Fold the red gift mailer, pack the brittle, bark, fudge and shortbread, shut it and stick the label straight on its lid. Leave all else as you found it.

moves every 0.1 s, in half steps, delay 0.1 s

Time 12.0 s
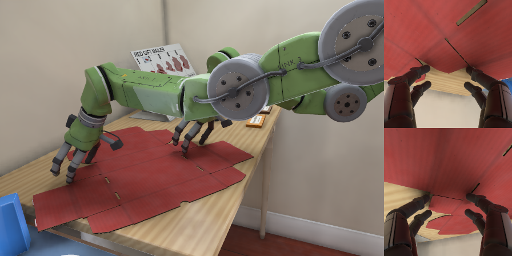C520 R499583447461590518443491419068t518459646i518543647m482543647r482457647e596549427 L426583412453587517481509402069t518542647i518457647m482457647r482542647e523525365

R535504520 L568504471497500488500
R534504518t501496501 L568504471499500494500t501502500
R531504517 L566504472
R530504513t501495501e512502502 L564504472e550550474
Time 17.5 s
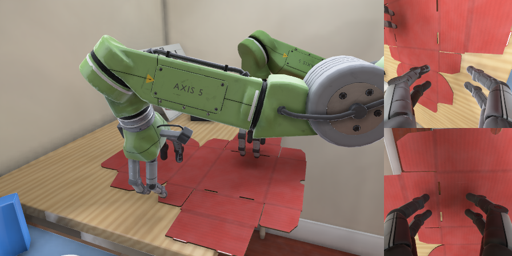C520 R541580429501600500461500408070t518457647i518543647m482543647r482457647e616537418 L485571380517590540466544417070t519543646i518457647m482457647r482542647e550523336

hold
hold
hold
hold
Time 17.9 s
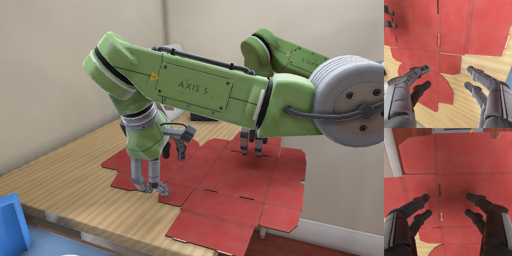C520 R543579428500600500461500408070t518457647i518543647m482543647r482457647e617537417 L486570379517590540466544417070t519543646i518457647m482457647r482542647e550523336

hold
R506520500503500507500
R512538497506500515500
R512536497509500520500
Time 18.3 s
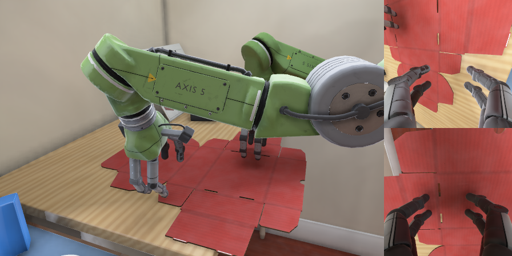C520 R543583428497600501461500408070t518457647i518543647m482543647r482457647e618538417 L486571379517590540466544417070t519543646i518457647m482457647r482542647e550523336

R506522500509500522500 L503500501
R506516500510500524500 L502520504
R504516500509500522500 L500542506
R503518501505500513500 L503546512
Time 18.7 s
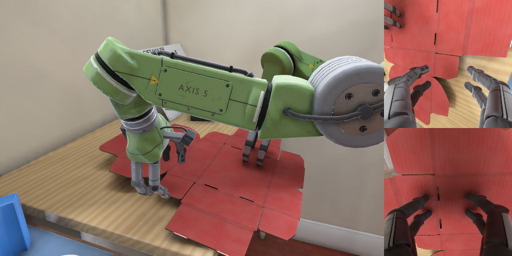C520 R544585428482598507461500408070t518457647i518543646m482543647r482457646e628546415 L486572379517590540466544417070t519543646i518457647m482457647r482542647e550524336

Ri500501501 L507538521
Rt500501500 L517522545
R500518504499500498500m500501500 L525508565
R498518505495500487500 L521502550
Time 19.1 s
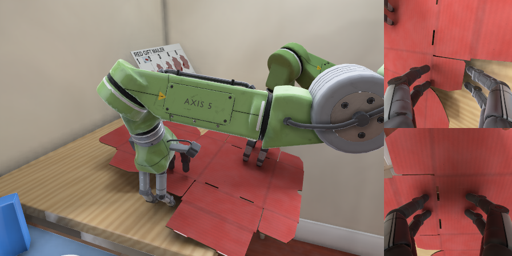C520 R544585428477597510462500408070t519456647i518542646m482542647r482457646e631547414 L489580386517590540465544417070t519543646i518457647m482457647r482542647e551526338

R496518506488500472500t500502500 Lt500498500
R493518505485500465500i500502502m500501500
R493516505485500465500 L500496504498500501500t500497500
R499516503491500478500 L507484517485500506500
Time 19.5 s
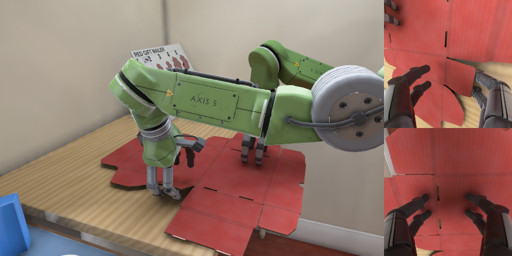C520 R543585428492600503462500408070t519456646i518542646m482543646r482457646e621543416 L491580390517590540465544417071t519544646i518457647m482457647r482542647e553527341

Rr500501501 L514472533474500511500t499498500
Rt500499500i500503501 L521464550474500511500
Rr500501502 L527466558478500509500
R504516500 L527480565485500506500
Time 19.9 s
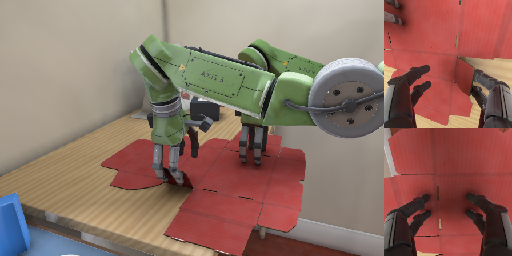C520 R543585428501600499461499408069t519458646i518543647m482543646r482457646e616539418 L494575398510596525463527411070t518543646i518457647m482457647r482543647e556525347

L528496566489500505500
L526516561489500505500
L522532552489500505500
R504516500498500496500i500503500 L516540539489500505500t501499501
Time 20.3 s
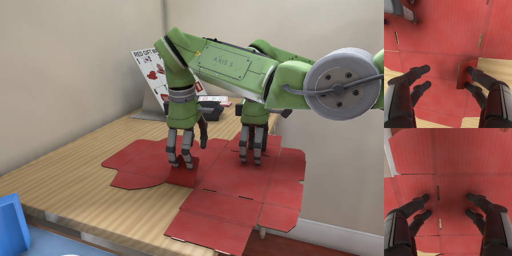C520 R543585428501600499461500408070t519457646i518543647m482543646r482457646e616539418 L499576411507598516462517409070t518543647i518457647m482457647r482543647e558523357

L511538526491500504500
R504516498m500499500 L505526513t501501500
L501506502
Ri500502500 L496480484498500501500r500499500
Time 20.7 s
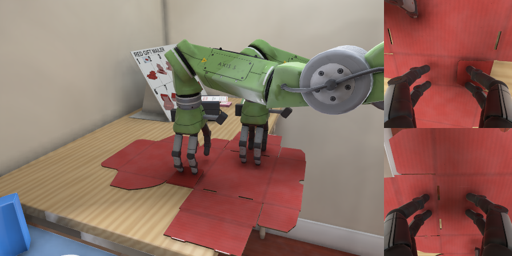C520 R543585429501600500461500408070t519457646i518543647m482544646r482458647e616539418 L501582416505599511462512408069t519542647i518457647m482457647r482544647e559522362

Rr500499501 L488458466
L489452437506500498500
L500460413513500495500
Rm500499501 L536476394516500491500e538550421
